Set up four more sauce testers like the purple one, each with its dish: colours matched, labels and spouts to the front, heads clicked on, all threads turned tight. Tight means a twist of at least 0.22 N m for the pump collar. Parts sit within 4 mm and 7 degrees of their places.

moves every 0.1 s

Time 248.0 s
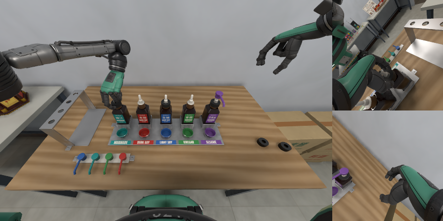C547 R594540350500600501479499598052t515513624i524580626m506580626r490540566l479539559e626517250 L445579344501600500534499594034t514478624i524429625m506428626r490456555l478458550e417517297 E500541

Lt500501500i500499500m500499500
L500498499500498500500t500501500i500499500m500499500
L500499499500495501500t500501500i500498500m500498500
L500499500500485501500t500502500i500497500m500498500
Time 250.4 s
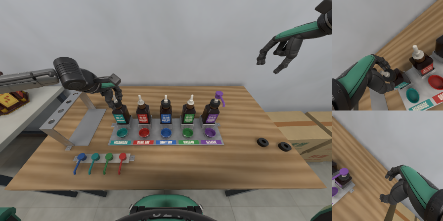C547 R594540350500600501479499598052t515513624i524580626m506580626r490540566l479539559e626516250 L445579344501600501505501400045t515483624i523423625m506423626r490460566l478461559e380521262 E500541

L500500500500451500500
L501500501500461500500
L500500501500476501500
hold
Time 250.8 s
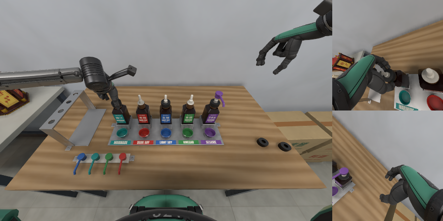C547 R594540350500600501479499598052t515513624i524580626m506580626r490540566l479539559e626516250 L445579344501600501550501413045t515483624i523423625m506423626r490460566l478461559e387519273 E500541

hold
hold
hold
Lt500496500i500504500m500505500
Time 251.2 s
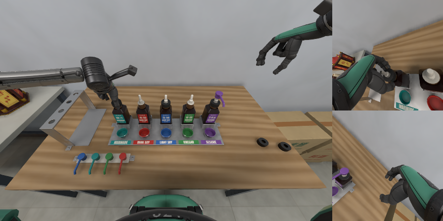C547 R594540350500600501479499598052t515513624i524580626m506580626r490540566l479539559e626516250 L445579344500600501550501414045t515483624i523423625m506423626r490460566l478461559e388519273 E500541

Lt500490500i500509500m500510500
L500499500500501500500t500496500i500502500m500502499
L500499500500502500500t501486497i499506499m500506497r500500498l501500499
L500500499500502500500t503472491i499513496m500513494r500500497l501500497
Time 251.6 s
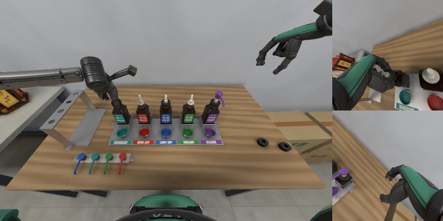C547 R594540350500600501479499598052t515513624i524580626m506580626r490540566l479539559e626516250 L445579344500600501549501413035t515477624i523427625m506428625r490460565l479461559e387519273 E500541

L500500499500504500500t504463486i498519495m499518493r500500497
L500499500500512500500t504465487r500500497l501500497e494497491
L500499500500523500500t503464486i498521494m499520493r500500497
L500499499499537500500r500500497l500500498
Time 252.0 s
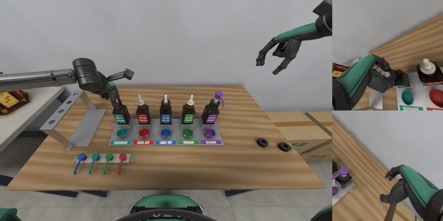C547 R594540350500600501479499598052t515513624i524580626m506580626r490540566l479539559e626516250 L445579344500600501534501406033t515476624i523428625m505429624r490460561l479460555e385519270 E500541

L500500499499547500500m500518493r500500497l500500498
L500500499500550499500
L500500499500549499500t503463485r500499497l500499498
L500500499500548499500
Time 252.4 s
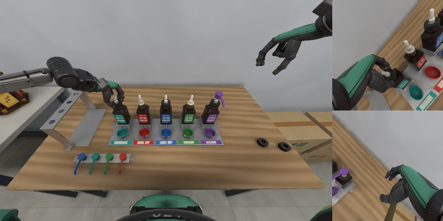C547 R594540350500600501479499598052t515513624i524580626m506580626r490540566l479539559e626516250 L445579344500600500460500408033t515476624i524428625m505429625r490460558l479460553e379522259 E500541

L500500499500547499500
L500500500500546499500r500499499l500499499
L500500500500546500500e507500516
L500500499500548500500
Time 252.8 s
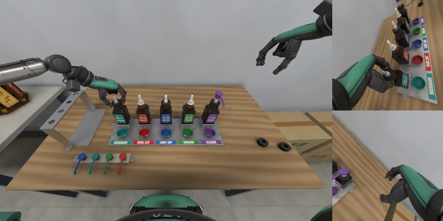C547 R594540350500600501479499598052t515513624i524580626m506580626r490540566l479539559e626516250 L445579344500600500413500450033t515476624i524428625m505429625r490459557l478459552e380523262 E500541

L500500499500551499500m500518494r499499499
L501500499500554499500
L500500500500555499500e528502540
L500500500500555500500
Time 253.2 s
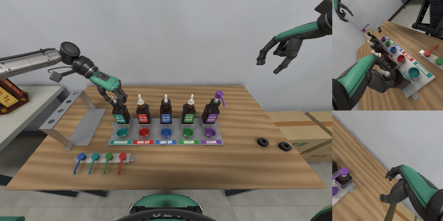C547 R594540350500600501479499598052t515513624i524580626m506580626r490540566l479539559e626516250 L444579344501600501403501523033t515476624i524428625m506429625r490458556l478458551e388524275 E500541

L500499500500554500500e537499540
L501499500500552500500
L501499500500544500500
L500499499500533501500
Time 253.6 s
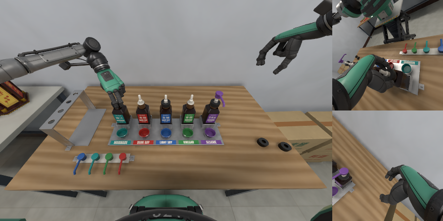C547 R594540350500600501479499598052t515513624i524580626m506580626r490540566l479539559e626516250 L445579344501600501438500578033t515476624i524428625m506429625r490458556l478458551e402525289 E500541

L500499499500519501500
hold
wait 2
Lt501480495i498511498m500510497
L499499499500499500500t501500500i500501500m500501500
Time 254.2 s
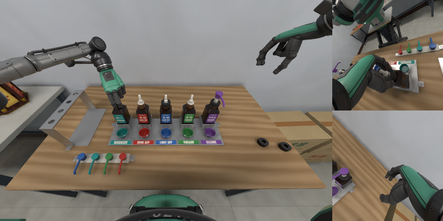C547 R594540350500600501479499598052t515513624i524580626m506580626r490540566l479539559e626516250 L445579344501600501447500585033t515476624i524428625m506429625r490458556l478458551e405525291 E500541

L499499499500498500500t500501500i500499500m500499500
L500499500500496500500t500501500i500498500m500498500e498496498
L500500500500488500500t500500499i500498500m500498500
L500500499500477500500t500501500i500497500m500498500
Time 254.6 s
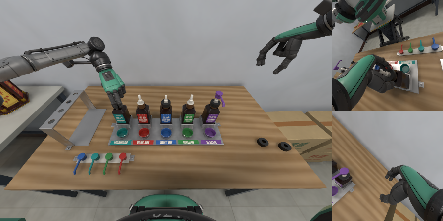C547 R594540350500600501479499598052t515513624i524580626m506580626r490540566l479539559e626516250 L445579344500600501440500580038t515480624i524426625m506426626r490458556l478458551e404524290 E500541

L499500499500464500500t501506500i500496500m500496500r500500503l500501502
L499499499500453500500i500498500m500497500r500501504l501503503e467498471
L499499499500447500500r500502507l501502505
L500499499500446500500t499500500
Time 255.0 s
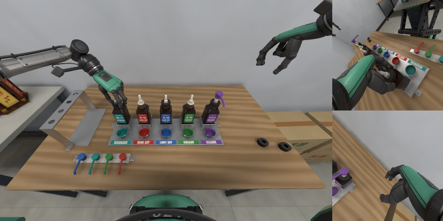C547 R594540350500600501479499598052t515513624i524580626m506580626r490540566l479539559e626516250 L444579344500600500405499532047t515485624i524423625m506423626r490459561l479461555e392524279 E500541

L501500499500446500500t500499500r500500504
L501500500501447500500t500498500m501500500r500500502l500500502e474495461
L500500500501448500500r500500502
L500499499501450499500r500500502l500500502
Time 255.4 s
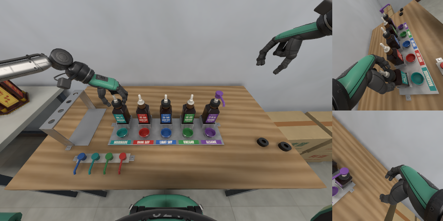C547 R594540350500600501479499598052t515513624i524580626m506580626r490540566l479539559e626516250 L444579344499600500409499459046t515484624i524423625m506423626r490460565l478461558e381523265 E500541

L501498500501458499500
L501499500501467499500
L501499500501480500500
L500500500500491500500
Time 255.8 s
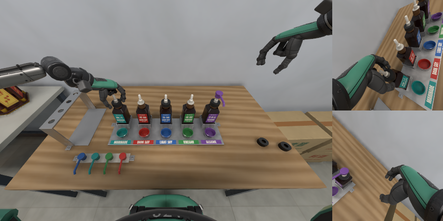C547 R594540350500600501479499598052t515513624i524580626m506580626r490540566l479539559e626516250 L445579344501600501438501422045t515483624i524423625m507423626r490460566l478461559e379522258 E500541

hold
L500500500
Lt500499500i500502500m500502500
L500500500500501500500t500493500i500508500m500508500
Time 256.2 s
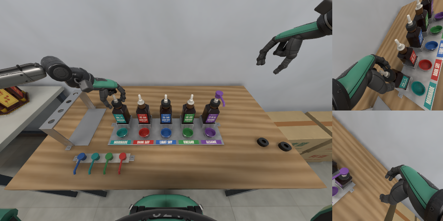C547 R594540350500600501479499598052t515513624i524580626m506580626r490540566l479539559e626516250 L445579344501600501439501421044t515483624i524424625m507424626r490460566l478461559e379522258 E500541

Lt500492500i500509500m500508500
L500500500500502500500t500493499i499502500m499503499r500500499
L500500499t501481495i498506498m499508496r500500497l501500498
L500500499500502500500t503467489i498513496m499515494
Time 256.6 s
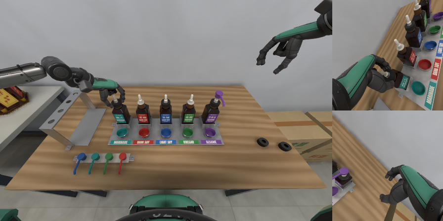C547 R594540350500600501479499598052t515513624i524580626m506580626r490540566l479539559e626516250 L445579344501600501437501422034t515477624i523428625m506427625r490460564l479461558e379522259 E500541

L500500499500502500500t503466487i498517495m500518493r500500497l501499497
L500499500500509500500t504464486i498520494m500522492r500500497
L500499500500518500500t503470490i498517496m500519494r500500497l501500498e502497505
L500499500500530500500t501475492i499514496m499516495r500500497l500500498
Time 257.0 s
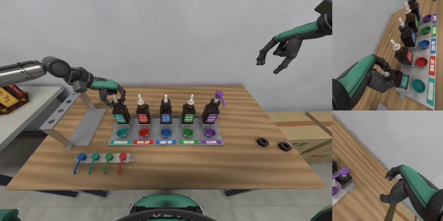C547 R594540350500600501479499598052t515513624i524580626m506580626r490540566l479539559e626516250 L445579344501600501425501434033t516477624i523429625m507428625r490460561l479460555e379522260 E500541

L499500500500540500500i499513497l500500498
L500500500500547500500t501472491i499514497r500499497l500500498
L500500500500549500500t501468489i498516496m500518494l500499498
L500499500500550499500t502465487i498518495m500519493r500499498l500499498e523501535
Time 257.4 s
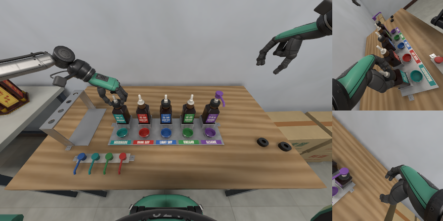C547 R594540350500600501479499598052t515513624i524580626m506580626r490540566l479539559e626516250 L445579344500600500400500493033t516477624i524429625m506428625r490459558l478460552e384524269 E500541

L500499500500549499500t502463485i498519494m500520492r500499498
L500499500500541500500l500499499
L500499499500531500500t499463485m500519493r500499499
L500499498500518500500t495463485m500517493r499498499
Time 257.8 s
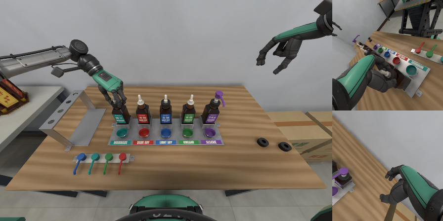C547 R594540350500600501479499598052t515513624i524580626m506580626r490540566l479539559e626516250 L445579344501600500410501543031t524476624i524429625m506431625r490458556l478458551e393524281 E500541

L500499497500508500500
Lt490463485m500515494
L499499498
Lt488463485
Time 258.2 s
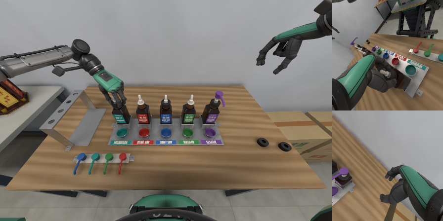C547 R594540350500600501479499598052t515513624i524580626m506580626r490540566l479539559e626516250 L445579344501600500411500545031t524476624i524429625m505431625r490457556l478458551e395525282 E500541

Lt489468488i499516495m500513495
Lt494486497i499507499m500506498
Lt501500500i500499500m501500500
Lt501501500m501499500
Lt500501500i500498500m501498500
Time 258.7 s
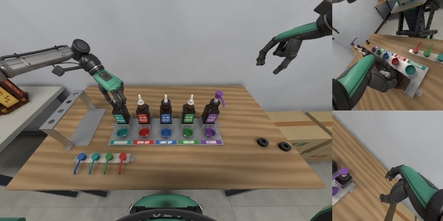C547 R594540350500600501479499598052t515513624i524580626m506580626r490540566l479539559e626516250 L445579344501600500411500546035t525478624i524427625m505429625r490457556l478458551e395525283 E500541

Lt499502500i500498500m500498500
Lt499504500i500496500m500496500
Lt495509500i500492500m500491500r500501502l500500503
Lt493507500i500495500m501492500r500502506l500501504
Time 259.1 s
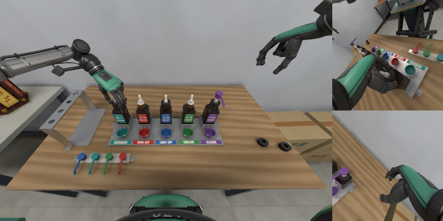C547 R594540350500600501479499598052t515513624i524580626m506580626r490540566l479539559e626516250 L445579344501600500411500546048t522485624i523421625m505422625r490458557l478458553e395525283 E500541

Lt493504500i500497500m501496500r500501504
L500499500r500501506l501502505
L500492500t497500500r500501505
L500482500r500502503
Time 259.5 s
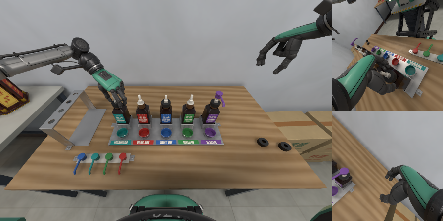C547 R594540350500600501479499598052t515513624i524580626m506580626r490540566l479539559e626516250 L445577344501600500411500546052t516487624i523420625m506420625r490460564l478461558e395524282 E500541

L500469500r500500502l501500501e501486500
L500460500r500500501l501500501
L500460500
L500469500l500500501
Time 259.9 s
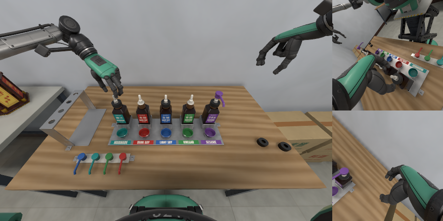C547 R594540350500600501479499598052t515513624i524580626m506580626r490540566l479539559e626516250 L445562344501600501411500546052t515487624i523420625m506420625r490460566l479461559e395519282 E500541

L500483500
hold
hold
hold
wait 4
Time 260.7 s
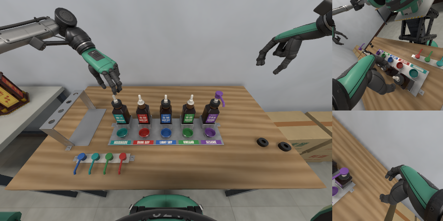C547 R594540350500600501479499598052t515513624i524580626m506580626r490540566l479539559e626516250 L445560344501600500411500546052t515487624i523420625m506420625r490460566l478461560e395518282 E500541

B498501500
L500500500 B494507500
B488517500
B481527501
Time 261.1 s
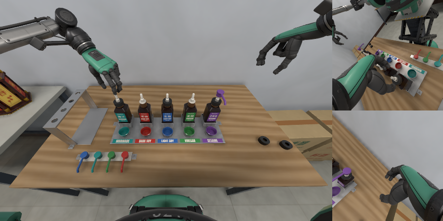C547 R594541350499600500479499598052t515513624i524580626m506580626r490540566l479539559e626516250 L444560344500600500411500546052t515487624i523420625m506420625r490460566l478461560e395518283 E500541

B475534501
B472538501
B472539501
B474536501
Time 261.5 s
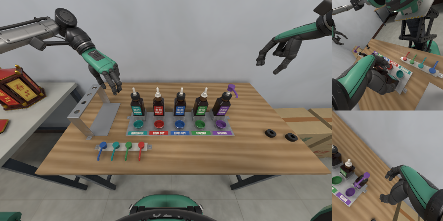C546 R594540350500600501479499598052t515513624i524580626m506580626r490540566l479539559e629516252 L445560344501600501411500546052t515487624i524420625m506420625r490460566l478461560e398518284 E500541

B478530501
B483523501
B490514501
hold
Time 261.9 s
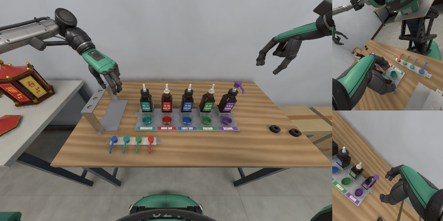C546 R594539350500600501479499598052t515513624i524580626m506580626r490540566l479539559e627516251 L445560344501600501411501546052t515487624i524420625m506420625r490460566l478461560e397518283 E500541

hold
hold
hold
hold
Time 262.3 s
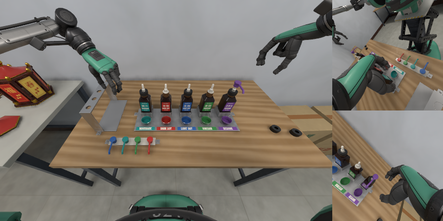C547 R594540350500600501479499598052t515513624i524580626m506580626r490540566l479539559e626516250 L445560344501600500411500546052t515487624i523420625m506420625r490460566l478461560e395518282 E500541

hold
hold
hold
hold
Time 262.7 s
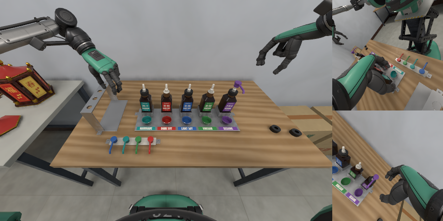C547 R594540350500600501479499598052t515513624i524580626m506580626r490540566l479539559e626516250 L445560344501600500411500546052t515487624i524420625m506420625r490460566l478461560e395518282 E500541

hold
R507504501500501500500t500498500i500502500m500502500 L493496501500493500500
R516509503500502500500t500496500i500504500m500504500 L484491502500485500500
R528517506500504500500 L475486504500476500500
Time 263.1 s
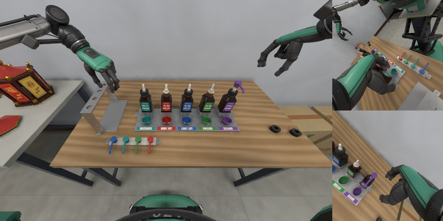C547 R599543351500600501481499598057t515511624i524583626m506583626r490540566l479539559e627517250 L441558345501600500406500534052t515487624i524420625m506420625r490460566l478461560e393518280 E500541

R537523507500505500500 L469482505500469500500
R543528507500505500500 L466480506500466500500
R545530506500506500500 L465479506500465500500e482495470
R546531504500506500500 L465480506500465500500
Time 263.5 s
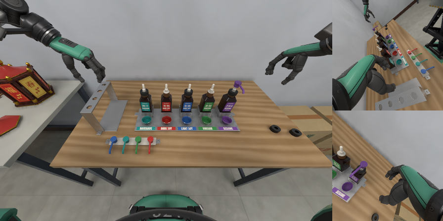C547 R616554354499600500489500599060t515510624i524584626m506584626r490541566l479539559e627520248 L427550347501600500401501486052t515487624i524420625m506420625r490460566l478461560e385517270 E500541

R546532502500507500500 L464480506500465500500
R545533500501507499500 L465481506500465501500
R544534498501507499500 L466481506500466501500
R543534494500507500500 L473484505501472500500
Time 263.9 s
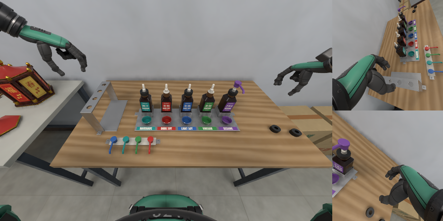C547 R634568354499600501498499600060t515510624i524584626m506584626r490541566l479539559e628524246 L412542350501600500419501442052t515487624i523420625m506420625r490460566l478461560e380517260 E500541

R542535491500507500500 L480488503501480500500
R541536489500507500500 L489494501500489501500
R540536486500507499500
R538536483500508500500
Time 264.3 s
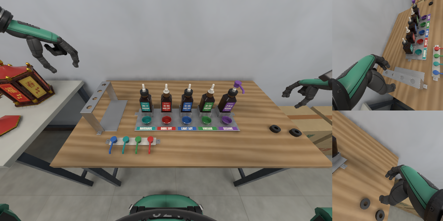C547 R651583349500600500508500600060t515510624i524584626m506584626r490541566l479539559e628527245 L408540350501600501428501431052t515487624i524420625m506420625r490460566l478461560e379517257 E500541

R536537480500508500500
R534537476500507500500
R532536473500507499500
R529535472500507499500
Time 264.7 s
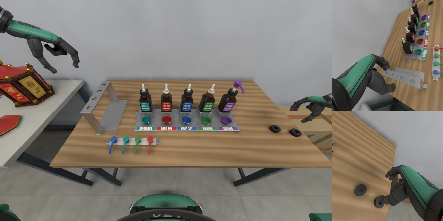C547 R665598339499600500519500598060t515510624i524584626m506584626r490541566l479539559e629529241 L408540350500600501428501431052t515487624i523420625m506420625r490460566l478461560e379517257 E500541

R524532473500507500500
R518525477500505500500
R511516484500503500500
R506508491500502500500
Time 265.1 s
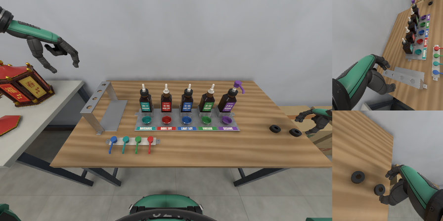C547 R672607331499600500525500597060t515510624i524584626m506584626r490541566l479539559e629531238 L408540350500600501428501431052t515487624i523420625m506420625r490460566l478461560e379517257 E500541

hold
R500501499
hold
hold
R500499500 L500499500
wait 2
